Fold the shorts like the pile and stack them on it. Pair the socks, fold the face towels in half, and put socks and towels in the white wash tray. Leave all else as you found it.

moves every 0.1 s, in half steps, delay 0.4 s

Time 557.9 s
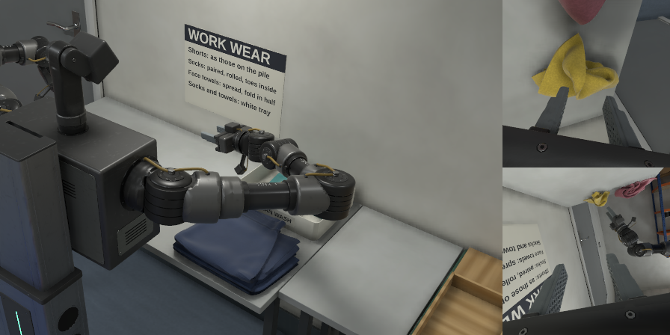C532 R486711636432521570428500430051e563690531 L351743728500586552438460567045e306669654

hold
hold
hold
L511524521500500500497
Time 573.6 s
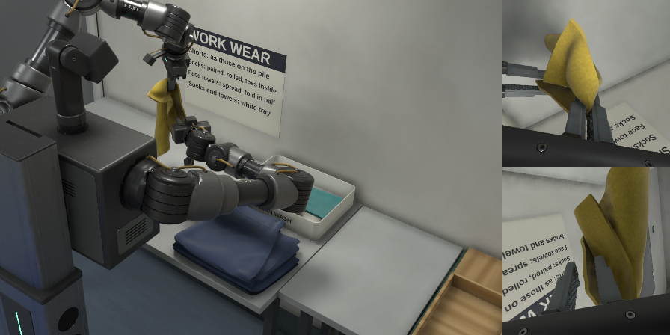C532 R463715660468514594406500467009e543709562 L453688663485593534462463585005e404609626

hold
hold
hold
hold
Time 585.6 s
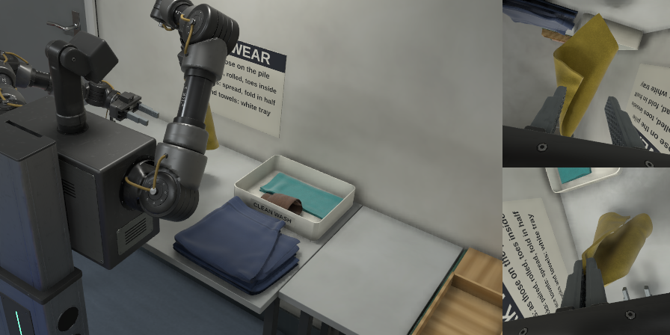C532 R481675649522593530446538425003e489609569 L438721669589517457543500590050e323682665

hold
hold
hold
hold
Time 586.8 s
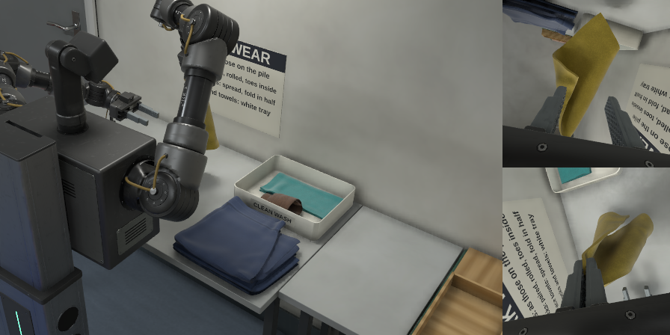C532 R481675649522593530446538425003e489609569 L438721669589517457543500590050e323682665

hold
hold
hold
hold
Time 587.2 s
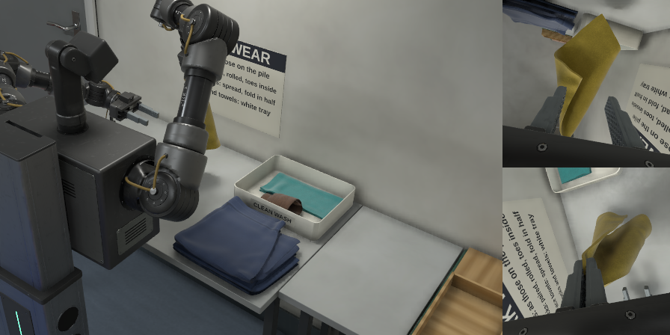C532 R481675649522593530446538425003e489609569 L438721669589517457543500590050e323682665

hold
hold
hold
hold
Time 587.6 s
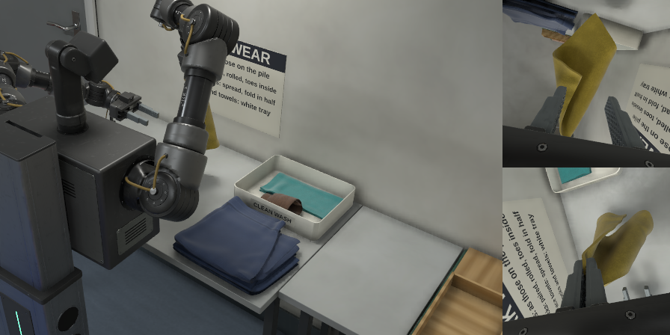C532 R481675649522593530446538425003e489609569 L438721669589517457543500590050e323682665

hold
hold
hold
hold
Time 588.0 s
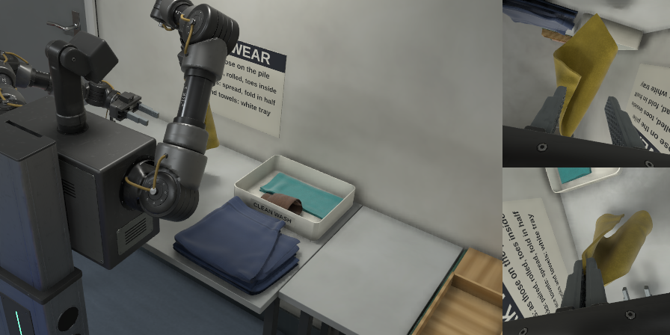C532 R481675649522593530446538425003e489609569 L438721669589517457543500590050e323682665

hold
hold
hold
hold
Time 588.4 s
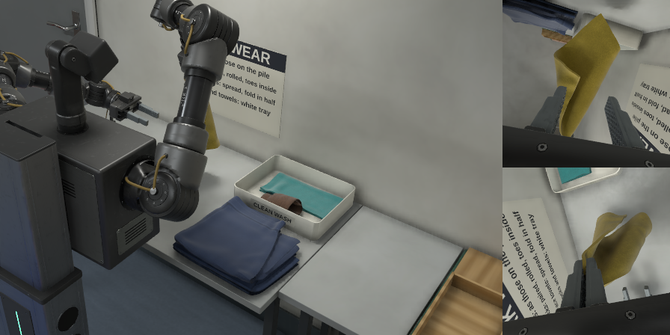C532 R481675649522593530446538425003e489609569 L438721669589517457543500590050e323682665

L514498492498512496500
L530496486494522494500
L542496481494530491500
L544498482494530491500
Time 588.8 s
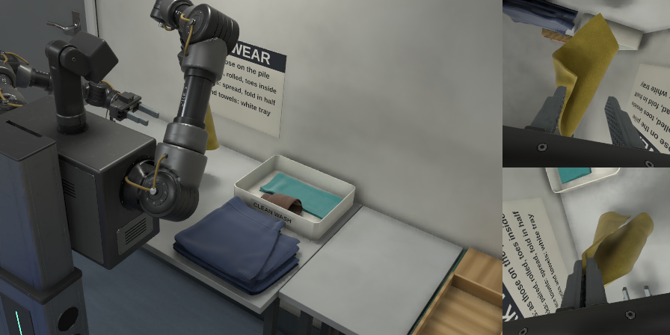C532 R481675649522593530446538425003e489609569 L438721669589517457543500590050e323682665

L541498483494530491500
L539496482494528491500
L539496482494528491500
L537496483495526492500
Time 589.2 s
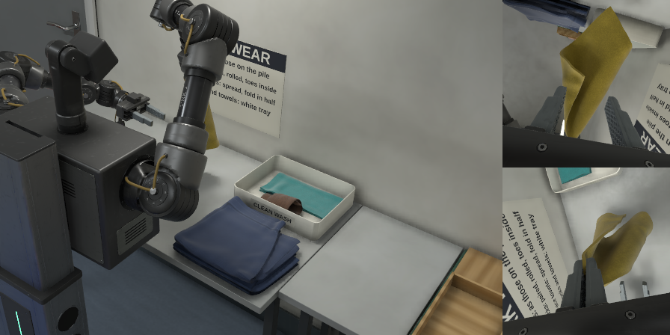C532 R481675649522593530446538425003e489609569 L445720666579510440560501580050e334685669

L523496489496518495500
hold
L500498500
hold
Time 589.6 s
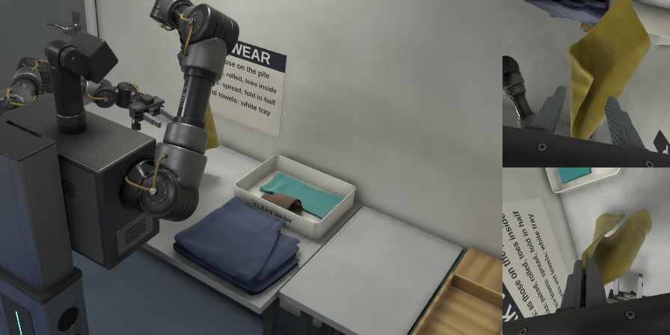C532 R481675649522593530446538425003e489609569 L453719663567504426574500567050e349691672

hold
hold
hold
L502500501
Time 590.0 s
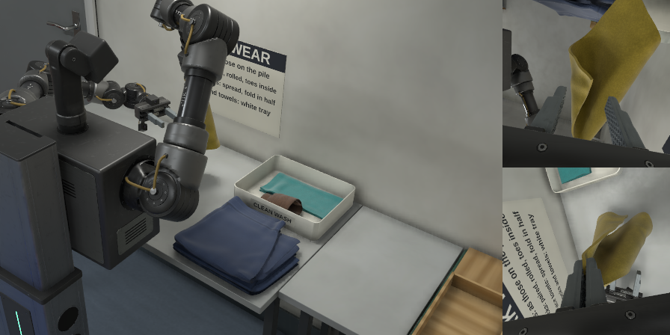C532 R481675649522593531446538425003e489609569 L453719663566503425575500566050e351692672

hold
hold
hold
hold
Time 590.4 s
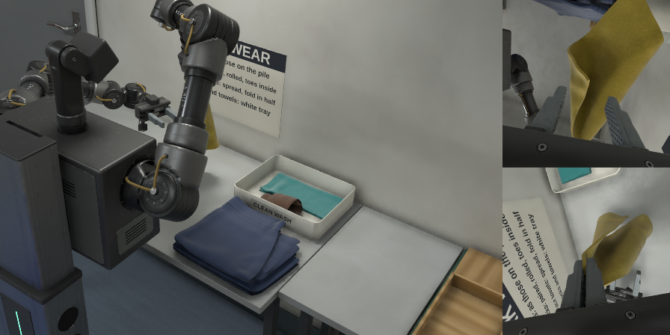C532 R481675649522593530446538425003e489609569 L453719663566503425575500566050e351692672

hold
hold
hold
hold
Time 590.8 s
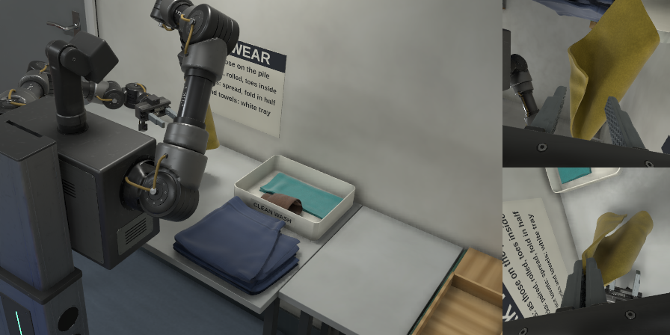C532 R481675649522593530446538425003e489609569 L453719663566503425575500566050e352692672

hold
hold
hold
hold
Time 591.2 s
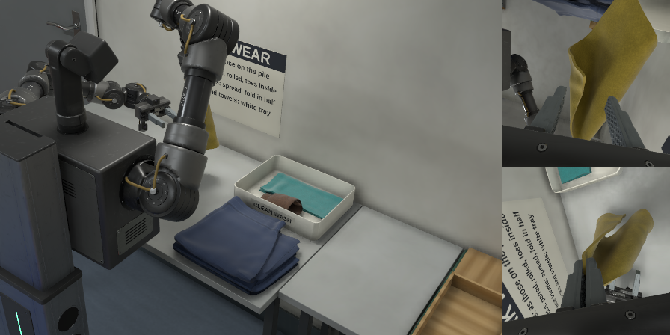C532 R481675649522593530446538425003e489609569 L453719663566503425575500566050e352692672

hold
hold
hold
hold
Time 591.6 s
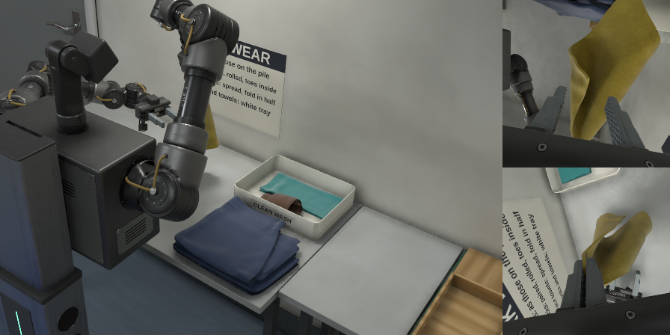C532 R481675649522593530446538425003e489609569 L453719663566503425575500566050e352692672

hold
hold
hold
hold
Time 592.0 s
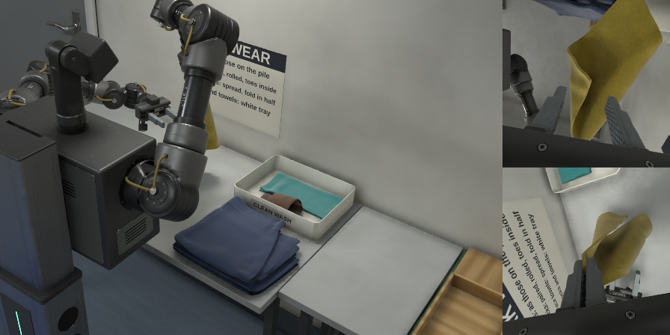C532 R481675649522593530446538425003e489609569 L453719663566503425575500566050e352692672

hold
hold
hold
hold
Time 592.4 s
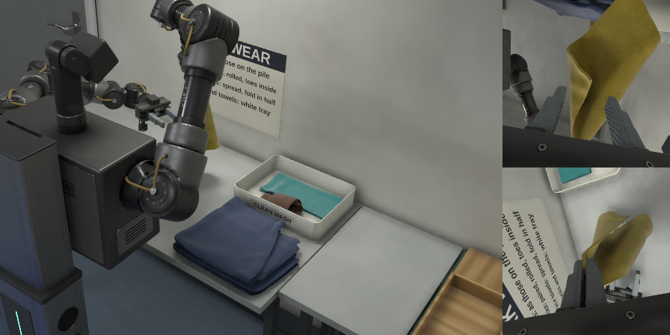C532 R481675649522593530446538425003e489609569 L453719663566503425575500566050e352692672

hold
hold
hold
L516500482502512501500
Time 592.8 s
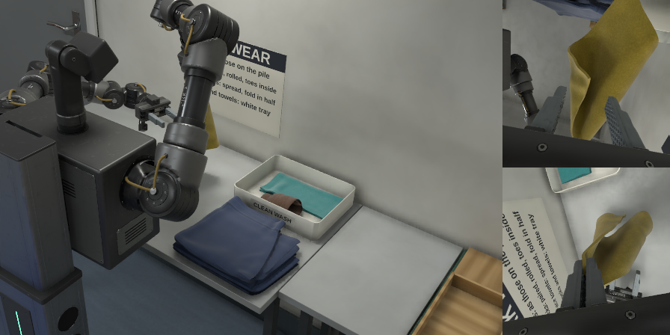C532 R481675649522593530446538425003e489609569 L453719663566503425575500566050e352692672

L529500464502524501497
L538500453502530501500
L532502456503528502500
L527500460502520501500
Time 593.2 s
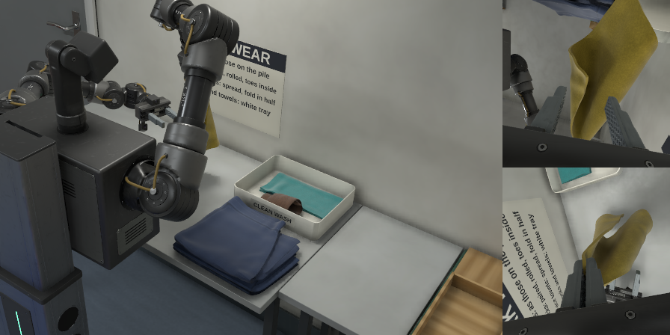C532 R481675649522593530446538425003e489609569 L455719661562503422578500562050e353692672

L522500464502508501497
L518502467
L514502469500500500500
L508502479
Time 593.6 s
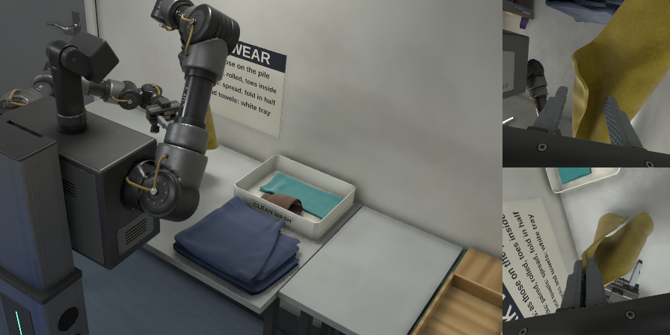C532 R481675649522593530446538425003e489609569 L461720653549505413587500549044e366692672

hold
hold
L499498502500500500460
L500498500500500500460
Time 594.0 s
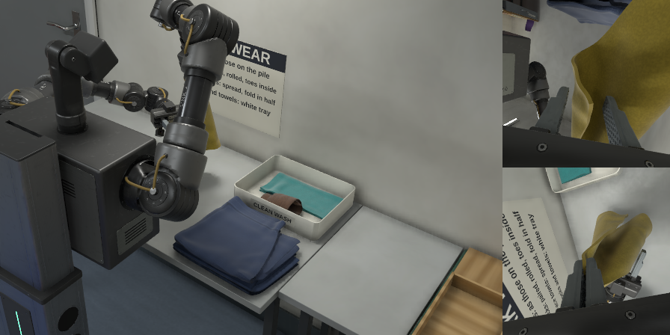C532 R481675649522593530446538425003e489609569 L464720648548505413587500549044e368691672

L500500500500500500460
hold
L500500500500500500471
hold
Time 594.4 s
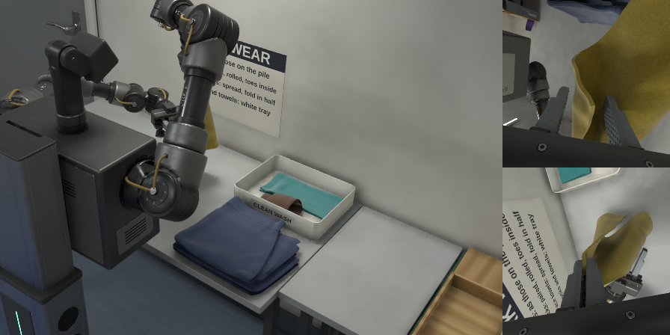C532 R481675649522593530446538425003e489609569 L464720648549505413587500549043e368691672

hold
hold
hold
hold
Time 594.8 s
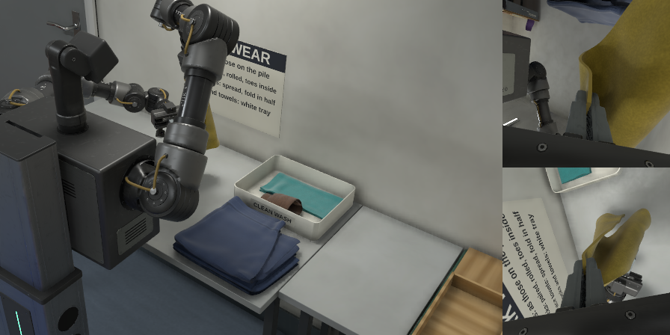C532 R481675649522593530446538425003e489609569 L464720648549505413587500549003e368691672

hold
hold
L498500499
hold
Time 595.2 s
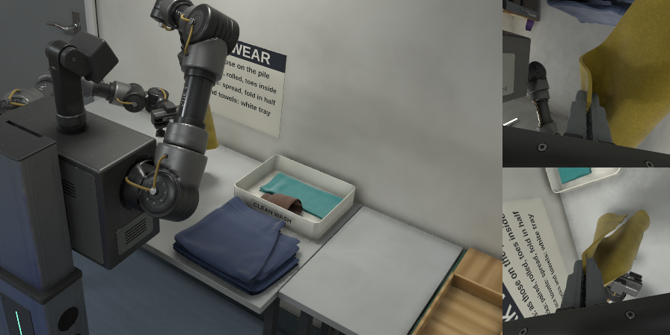C532 R481675649522593530446538425003e489609569 L464720648549505413587500549003e368691672

hold
hold
hold
hold
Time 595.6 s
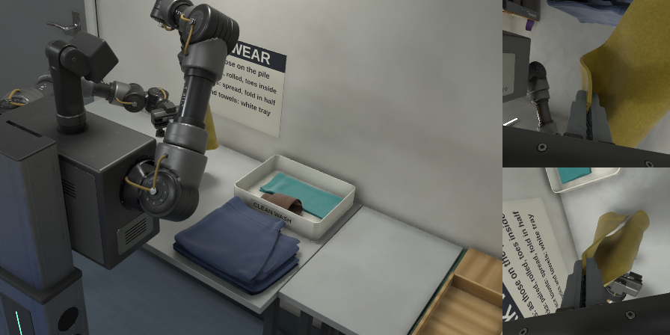C532 R481675649522593530446538425003e489609569 L464720648549505413587500549003e368691672

hold
hold
hold
R508500498500498500500 L495494504509494505500
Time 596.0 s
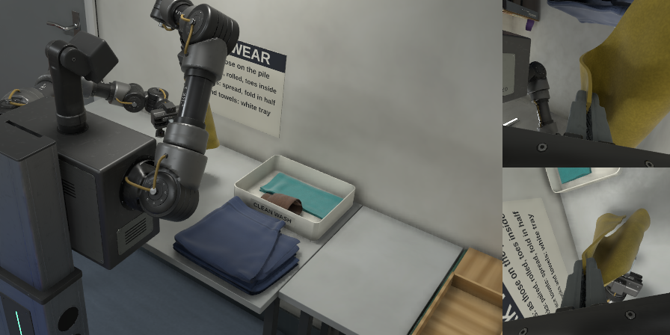C532 R481675649522593530446538425003e489609569 L464720648549505413587500549003e368691672

R514500497502496501500 L491486511516488512500e477434507
R519500495501494503500 L489480514521486515500
R519500495 L488482512523486516500
R521502496501496503500 L490484513523486516500
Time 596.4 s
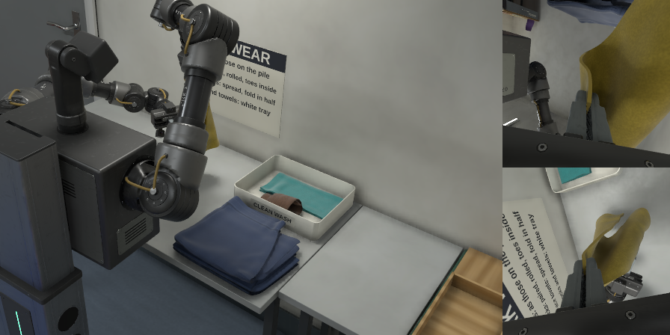C532 R482675649522593531446537425003e489609569 L463719648551508414586500551003e367690672

R518504497501494503500 L491484515521486515500
R518502497 L491482515521486515500
R518502497502494501500 L492482514523486516500
R518502497502494501500 L493480512523486516500
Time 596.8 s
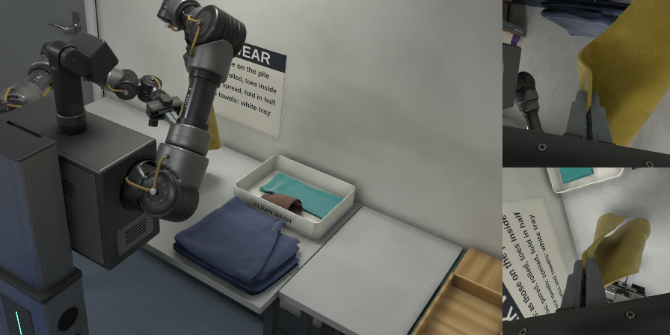C532 R485675648519593531447537423003e494609567 L461716651556524421581501558003e362674673

R518504497501494503500 L494482513521486515500e481446488
R521504496501496503500 L494480513521486515500
R518506497501496503500 L493482515521486515500
R518508497501494503500 L494480513523486516500e488452485
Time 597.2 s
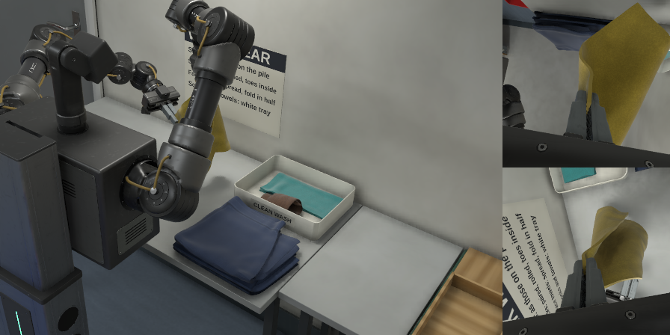C532 R489676648517593533450537422003e499610566 L459713654559541431576501566003e358660671

R518506497 L495480511523486516500e491454485
R519506495501494503500 L497478512524486515500e497450482
R518508497 L500480512521486515500e504444479
R518508497501494503500 L501480510521484515500
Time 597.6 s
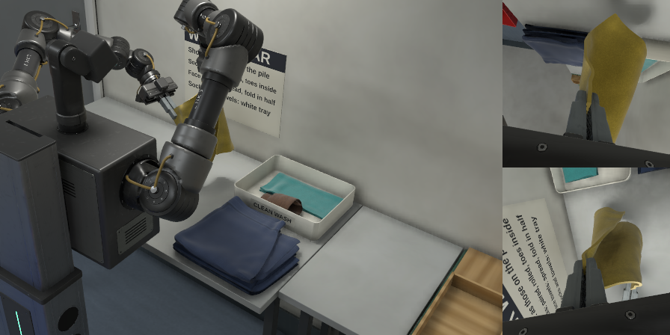C532 R492677647514593534452536420003e504610564 L458709656560556444569498572003e355651668

R518508497 L504480509521484515500e510454480
R518508497501494503500 L503478511523486516500e512462481
R518510497 L503478511521486515500e515460479
R520512498501494503500 L501478510521486515500e520454475
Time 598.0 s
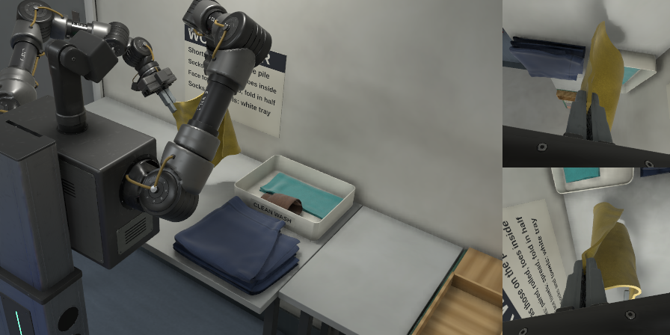C532 R497679647511593534454535419003e508612563 L458705659558571461561493579003e355641665

R521512496 L503478511521486515500
R519512495501494503500 L503478511523486516500
R519510495502494501500 L503480511524486515500
R518512497501494503500 L503478511522484514500
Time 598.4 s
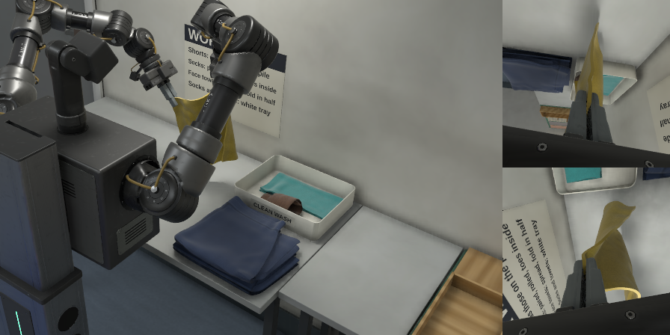C532 R500680647509593535455535418003e512613562 L458701661554581475555489583003e358633661

R518512497 L503478511521484515500
R518514497501496503500 L505478510521486515500
R518514497501494503500 L508478510523486516500
R518516497501494503500 L509478508523486516500
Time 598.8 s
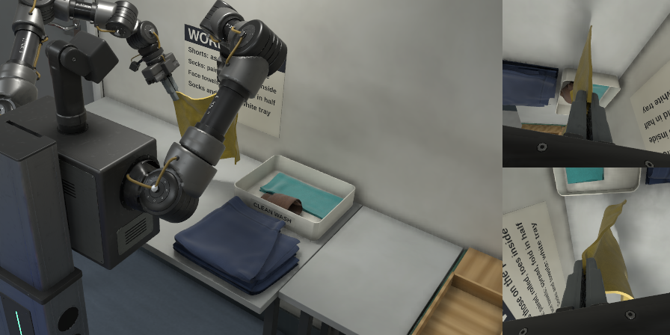C532 R504683646506593536458535416003e517615560 L459697663547588493549481585003e364623655

R518514497502494501500 L512476507521486515500
R518516497502494501500 L512476507522486514500
R515514498 L512478507522486514500
R511510497499498502500 L509484505515490509500
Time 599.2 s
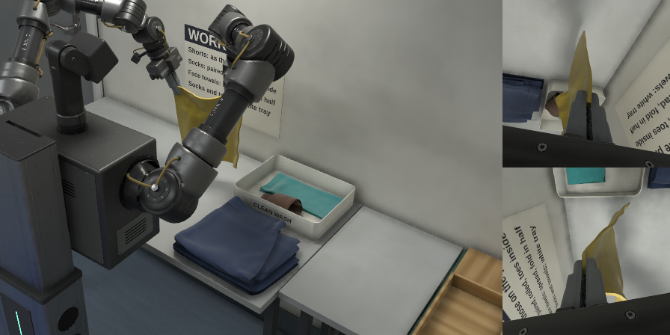C532 R508686645503593536460534415003e521617559 L460692665535593512542473587003e373615647

hold
hold
hold
hold
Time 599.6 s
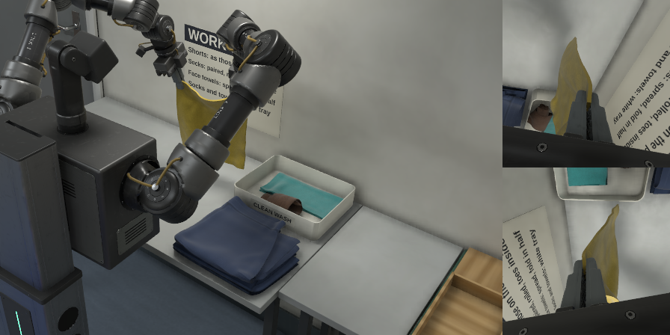C532 R510688645501593537462534414003e524619558 L462689666527593525538466586003e382610639

hold
hold
R501498498 L501500498
R501498498
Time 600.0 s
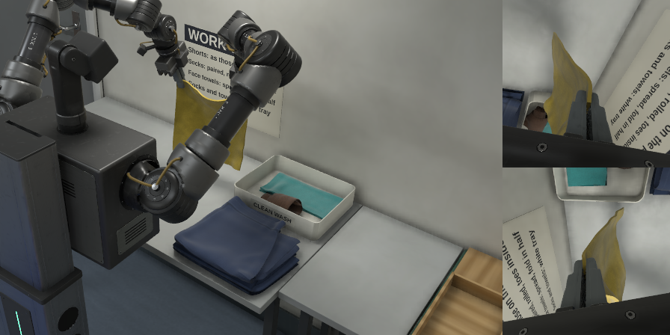C532 R510689645501593536462534414003e524619558 L462688667526593525538466586003e383610639

hold
L501500498
hold
R500500500
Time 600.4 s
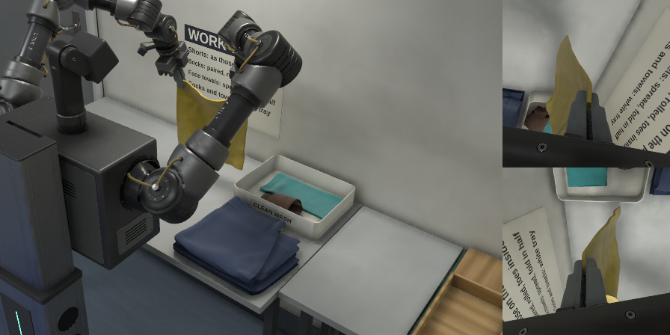C532 R511688645501593536462534414003e524619558 L462689666526593525538466586003e383610639

hold
B500500498
B500500488
B500500471
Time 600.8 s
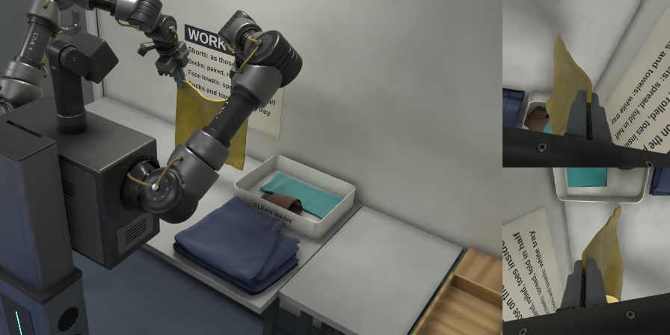C532 R511688645501593536462534414003e525619558 L462689666526593525538466586003e383610639

R504500498 L504500498 B500500453
R506500494 Le504494493 B500500441
L507498497 B500500436
B500500440
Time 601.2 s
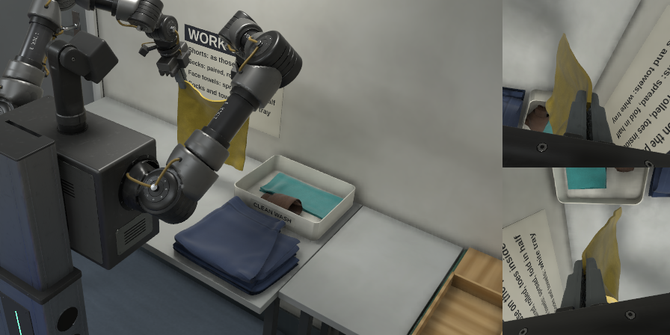C532 R514688641503593536459534415003e525619554 L467689665528593524541466585003e387610640

L498498499 B500500451
B500500469
L495500504
R497500505 L494500506
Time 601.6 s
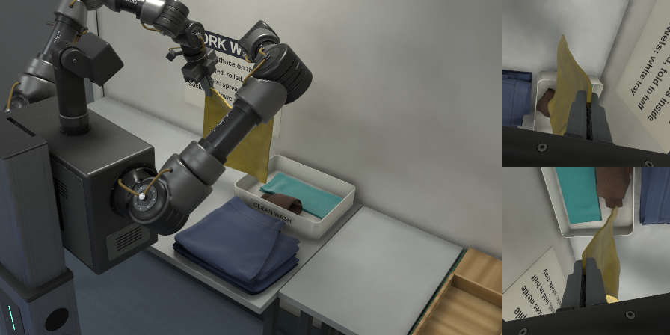C532 R535689618509593535444534425003e528619533 L493689650531593519556466576003e407609640

hold
hold
hold
hold
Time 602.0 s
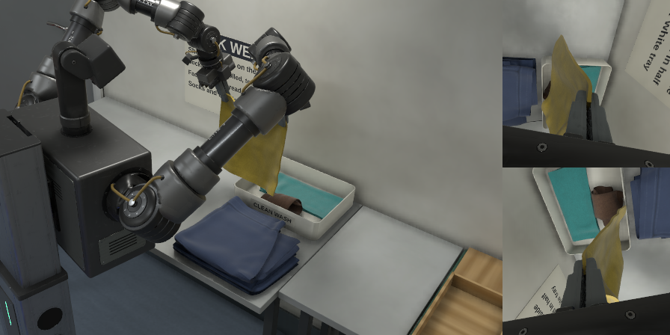C532 R537688614511593535441534427003e528619526 L496689647532593518559466574003e412609641

hold
hold
hold
R521500496 L518500497
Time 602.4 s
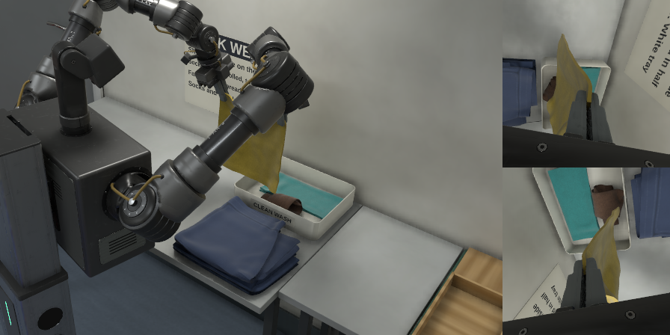C532 R537689614511593535441534427003e528619527 L496689647532593518558466574003e412609641

R544500494 L539500494
R558500493500498500500 L552500492500498500500
R559502496 L553502495
R554500496500498500500 L547500496
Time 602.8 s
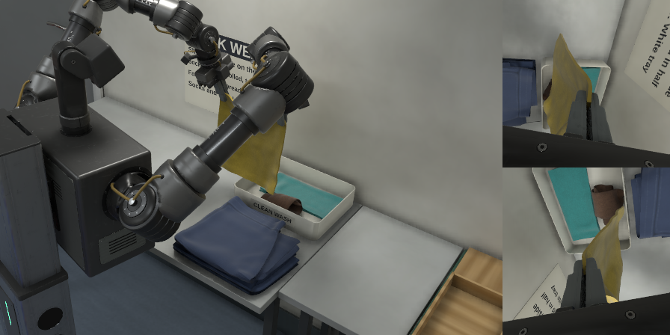C532 R539688614511593535441534427003e529619527 L498689647532593518558466574003e413609640

R549500497 L543500496
R547498496 L543500496501498498500
R547500496500498500500 L543500496
R544500497 L542500497
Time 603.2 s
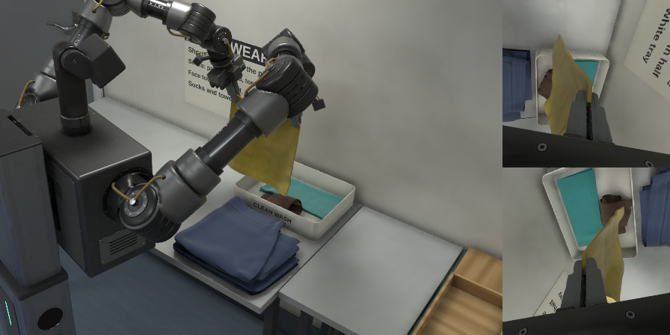C532 R550689613510593535442534426003e531622526 L507689646532593518558466574003e422612637

R542502497 L539500498
R538504500 L534504498502498501500e536522487
R538508500 L534510498
R538516500502498501500 L534516498
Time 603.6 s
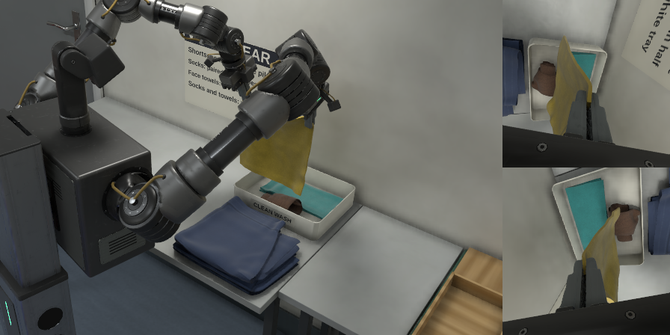C532 R560689612509593535443534425003e532624527 L516689646532593518557466575003e429615633

R539524498 L533522499
R537530497 L532528498
R533532499501500498500 L529534499501498498500
R529536499 L526536500
